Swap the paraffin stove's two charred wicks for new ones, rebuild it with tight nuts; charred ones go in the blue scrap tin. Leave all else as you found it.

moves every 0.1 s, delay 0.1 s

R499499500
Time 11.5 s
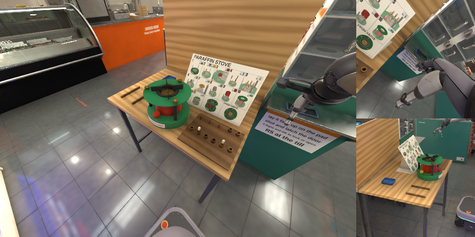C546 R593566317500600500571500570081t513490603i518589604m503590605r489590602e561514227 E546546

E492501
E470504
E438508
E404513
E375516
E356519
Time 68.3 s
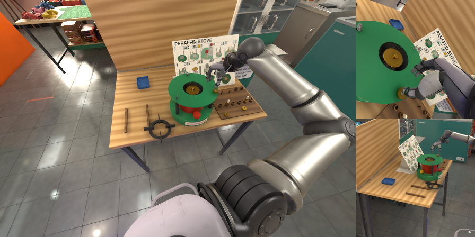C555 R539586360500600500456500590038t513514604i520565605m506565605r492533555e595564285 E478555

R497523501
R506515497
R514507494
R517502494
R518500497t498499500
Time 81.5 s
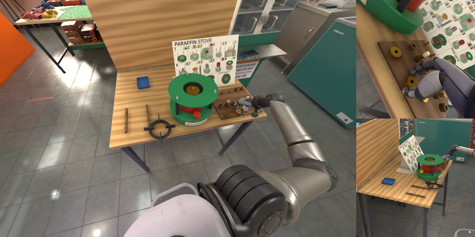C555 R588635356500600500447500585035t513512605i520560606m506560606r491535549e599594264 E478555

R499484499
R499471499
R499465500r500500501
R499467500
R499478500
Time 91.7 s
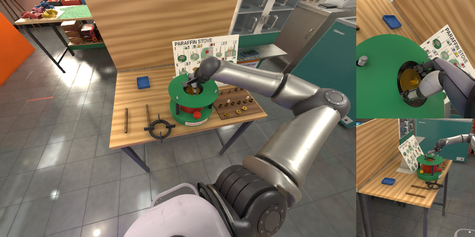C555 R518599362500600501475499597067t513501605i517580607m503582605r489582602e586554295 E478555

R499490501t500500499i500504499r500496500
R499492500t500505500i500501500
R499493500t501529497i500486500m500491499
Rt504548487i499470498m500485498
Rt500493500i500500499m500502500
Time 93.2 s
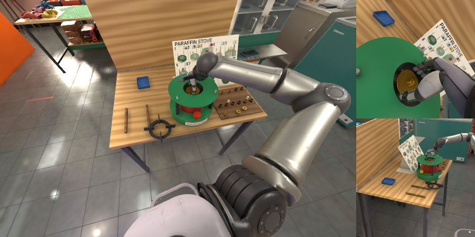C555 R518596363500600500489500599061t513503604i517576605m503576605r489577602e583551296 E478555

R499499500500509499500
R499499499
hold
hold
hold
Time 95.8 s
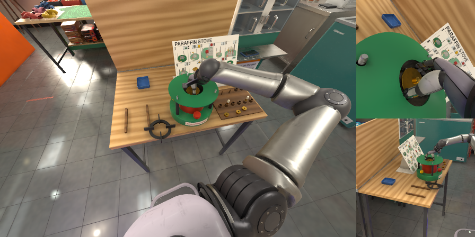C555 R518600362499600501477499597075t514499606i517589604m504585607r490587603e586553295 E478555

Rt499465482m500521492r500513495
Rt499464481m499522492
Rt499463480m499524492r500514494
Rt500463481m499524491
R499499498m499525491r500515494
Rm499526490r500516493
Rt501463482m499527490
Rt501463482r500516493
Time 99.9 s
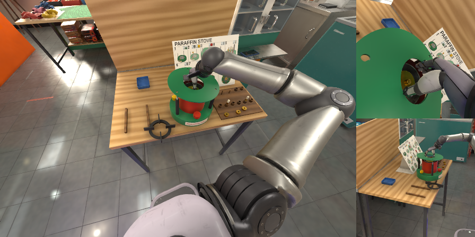C555 R518591362499600500475499597071t515505607i517589604m503589606r490591602e585552294 E478555

hold
R500493499t508460482
Rr496511496
hold
hold
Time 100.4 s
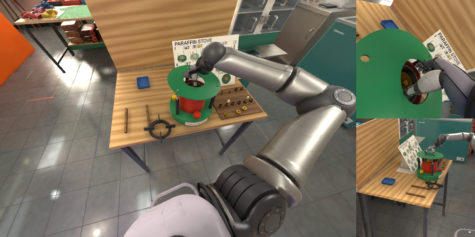C555 R518588362499600500475500597073t514504607i517589604m503589606r490590602e585551294 E478555

Rr496510496
R499498499t508462483
R488496498500497499500m499529486
R472493496500492499500t508462483
R452490494501487498500t506461482
R436490492501483498500r495509496e466478521
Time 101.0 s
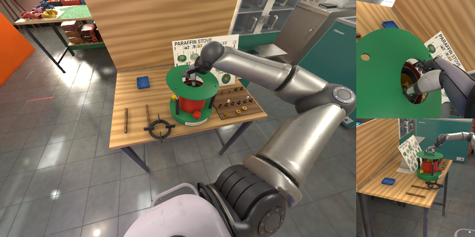C555 R515588361500600500472500596072t515505607i517589604m503589606r490591602e583549295 E478555

R427492490501480498500t504461483
R422496489501479498500
R421499489501478499500t504463483
R421502489502478499500t504462483e446488523
R422507490502479499500e445495522
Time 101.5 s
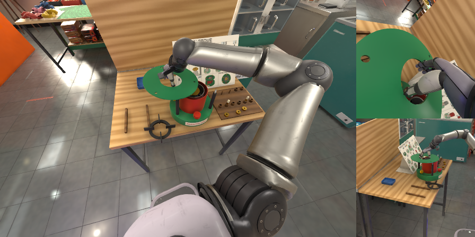C555 R492586359503600501451500587072t513504607i517589604m503589606r489591602e567541304 E478555

R425516490502480499500r496509497e444502521
R431529491501481499500
R439543491501483499500r497509497
R446553492501485499500
R451559493501486499500m500529486r497508496e455526514
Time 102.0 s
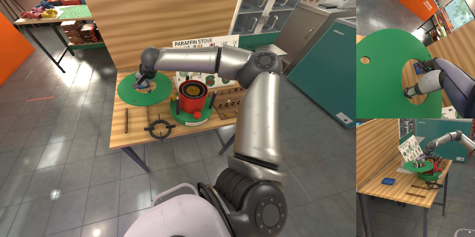C555 R461594355504600503428501569073t512503606i517589604m503589606r489591602e546541312 E478555

R453561493501487500500e456530512
R455563494501488500500e456535510
R464562495501490500500r497508497e463535507
R477560496e472533505
R489551497m499529486r498508497e482529504
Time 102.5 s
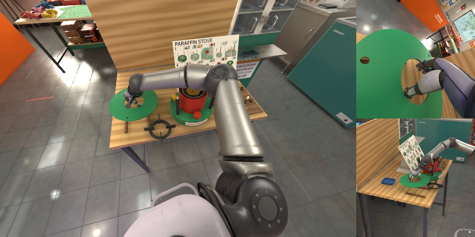C555 R443616353505600504417502556073t512503606i517589604m504589606r489591602e528553317 E478555

R496539498501499500500
R500528500r498507497
R500520499
R501513499501500500500m498529486
R500507499
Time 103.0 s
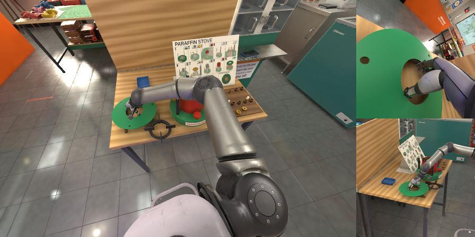C555 R439634353505600505415502553074t512503606i517589604m504589606r489591602e523561318 E478555

hold
hold
R500498499
Rr498507498
Rt504472490i500497501m498522491r499503499
R498497500t501494497i500486501m499497499r500491500
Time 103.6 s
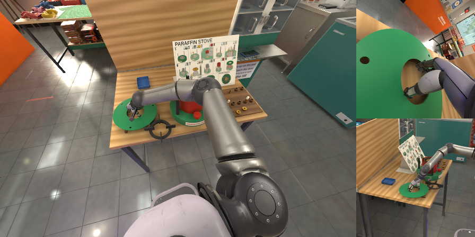C555 R439637353505600505415501553074t512503606i517589604m504589606r489591602e523562318 E478555

R496496502t501499498m499490500r500488500
R495495502t500501498i500495500m500489500r500488500
R496494501t500503498i500498500m500495500r500495500
R498489500t500498499m500496500r500496500
R499482499t500501500i500497500
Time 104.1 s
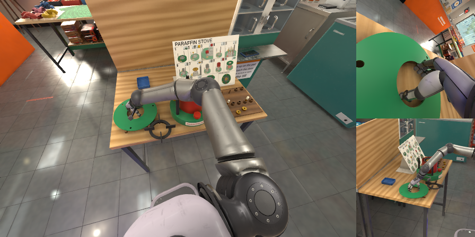C555 R438636354505600505415501553061t513504605i517577605m503578606r489578602e522562318 E478555

R500478499t501524498i500485499m500491499
R500479499t500503500i500499500m500499500
R500485499m500499500r500499500
R500491499t499488500i500508500m500503500r501500500
Ri500503500
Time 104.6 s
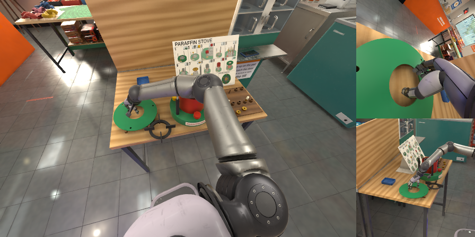C555 R438629354505600506415501553050t513510605i517572606m503574605r489575602e523559318 E478555

hold
hold
Rr499500500
hold
hold
R500499499
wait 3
Rt500498500i501503500m500501500r500498500
Rt500493500i501508500m501505500r500484495
Rt500489499i502511499m501511500r501464480
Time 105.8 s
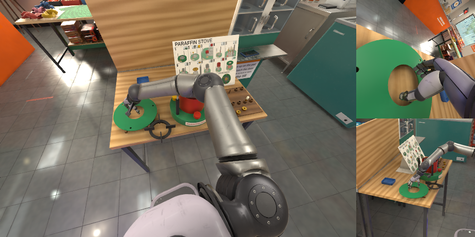C555 R438628354505600505415501553061t512503605i518577606m503576605r489574602e523558318 E478555

Rt501489499i502510499m502512500r502464464
R500499499t501492499i501507499m501509500r504478463
Rt500496499r502494476
Rr500499489
Rr500500495
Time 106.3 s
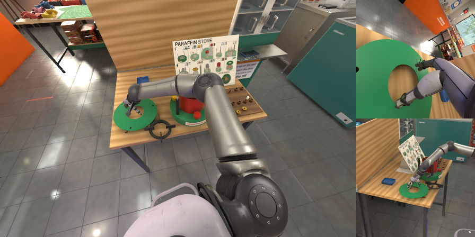C555 R438628354505600505415501553081t513490603i520589604m505589605r492534559e523558318 E478555

R503496499t500505501i500494501m500494500
R512488498501501502500t500514501i500488501m500488500
R524477498502502503500t500516501i500488501m500488500e531483500
R537464497504504505500t500512500i500492499m500488500e547476498
R547456496504505506500t500512500i500492499m500488500e558473494
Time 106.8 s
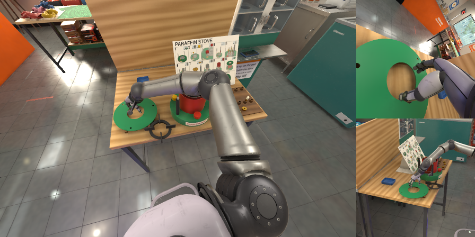C555 R441625354503600506415499553064t513502605i519577606m505579605r492534556e527556318 E478555

R552451495505506506500t500514500i500490500m500488500e564475490
R553449495504506507500t500513500i500489500m500488500
R553448494504506507500t500511500i500488500m500488500
R554448495504506507500t500510500i500488500m500488500
R554448495505506506500t500503500i500489500m500494500
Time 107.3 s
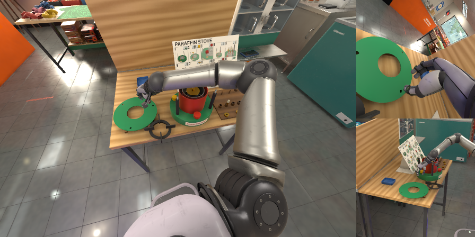C555 R462605353494599513421487560026t512521605i519561606m505558606r492534556e551547314 E478555

R554448495505506506500t500503500i500494500m500495500
R554449495505505506500t500502499i500498499m500498499
R557454494504506507500t502517494i499492497m500491496r500500498e558516466
R562467494505506508500t500501500i500499500m500499500r500499500
R568482494505507508500t501511496i499493498m500494498r500500499
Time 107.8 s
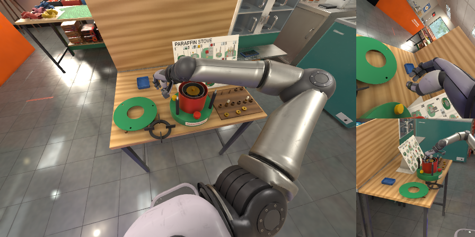C555 R483586351486597521428476565003t513533602i519549604m505548603r492534555e574545302 E478555

R571496494506507508500t502520490i499489495m500490495r500500498
R572505494506508509500t499495502i501503501m500503501r500500501
R573511494506508509500
R571513494506508509500t499488504m500507503
R568514495506508508500
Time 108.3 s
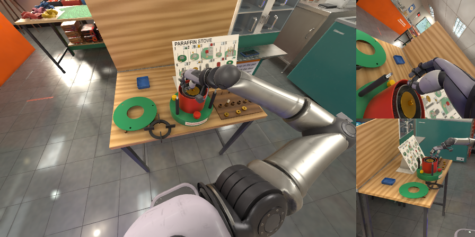C555 R511584350477592530438462569007t512530604i520551605m505550605r492534556e596566284 E478555

R560515495505507507500
R543518497504505505500e505541456
R526519498
R511514499
hold
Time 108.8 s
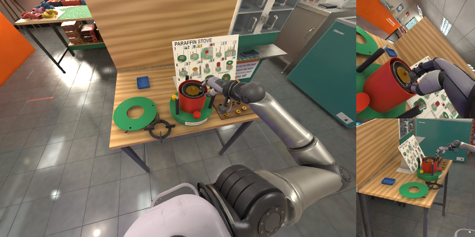C555 R530591349472588538447453570012t512527604i520552605m505551605r492534556e601588264 E478555

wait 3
R499500500
hold
hold
R498500501
hold
hold
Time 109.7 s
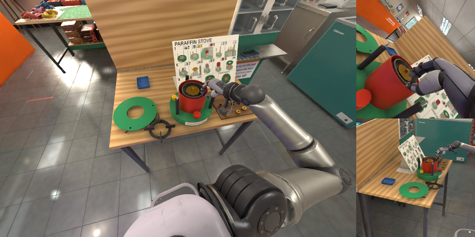C555 R531592349472588538447453571012t512527604i520552605m505551605r492534556e601589263 E478555

R499500500
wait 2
R499507499
R499515499
R499519499
R499519500
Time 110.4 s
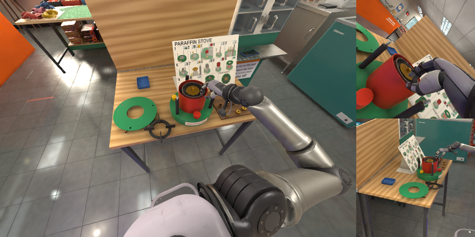C555 R531595349472588538447453571012t513527604i520552605m505551605r492534556e601589262 E478555

R499517500
R499515500
hold
Rt500504500i500496500m500496500
R498502501t500505500i500495500m500495500
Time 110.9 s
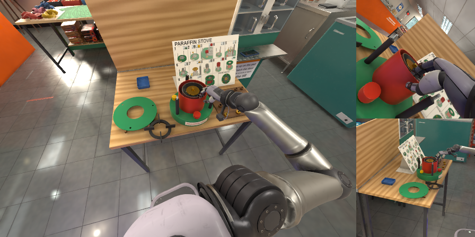C555 R531601349472588538447453571012t512527604i520552605m505551605r492534556e601591260 E478555

R498501502i500494500m500497500
R498500502t500504500i500500499m500501499
Rt500504500
Rt500504500m500502500
Rt501508497i499495499m500496499r500500499
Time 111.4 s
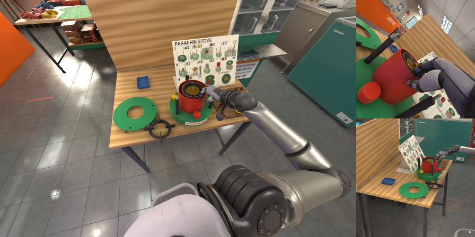C555 R531601349472588538447453571004t513533605i520549605m505550605r492534556e601590261 E478555

Rt501506497i499496499m500496499r500500498
Rt501506497i499495499
Rt501507497m499497499r500500498
Rt501508497i499496499m499497499r500501498
Rt501509497i499496499m499496499
Rt501510496i499495498m500495498
Rt501511496r500500499
R499495499502500502500t501512496i499494498
R499489499503501503500t502513495m500494497
R499482499504501503500t502514495i499493498
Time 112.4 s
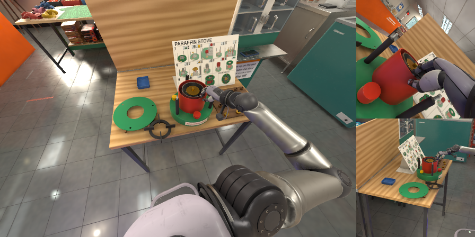C555 R531601349472588538447453570000t512535603i520547605m505547605r492534552e601590261 E478555

R499477499t502515494i499491497m499492496
R500481499501500501500i498490496m499491496
Rt502516492m499491495
R499494500t503517492i497489495m499490494r500500499
Rt503518492m498489494
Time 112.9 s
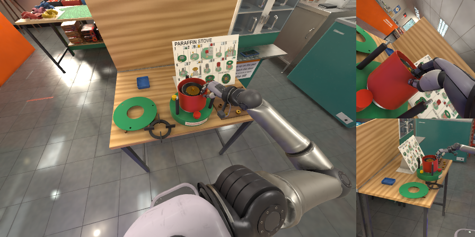C555 R531595349470586541449449569000t512536603i520547605m506548605r492534552e601590261 E478555

Rt504519491i498488495
hold
Rt505521490i498487495m500488494
hold
R499491499501500501500t505522489i497486494m501487493
